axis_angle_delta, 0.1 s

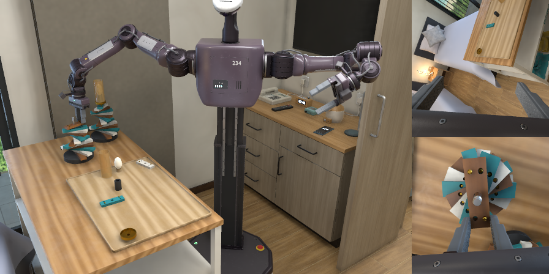R -16 -753 198, 5 -3 -100, -53 -85 0, 29. L 387 331 473, 20 -84 -50, -55 33 -77, 110. Base. Camera 1786 101 951, -91 -11 -41, -12 99 0

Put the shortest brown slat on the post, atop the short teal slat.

right position: 0.0 0.0 -0.8; rotation: -0.74 -0.46 0.48 0.1; gripper: 0.0
left position: 0.0 0.0 0.0; rotation: -0.45 0.89 0.06 0.1
base: 0.0 0.0 0.0
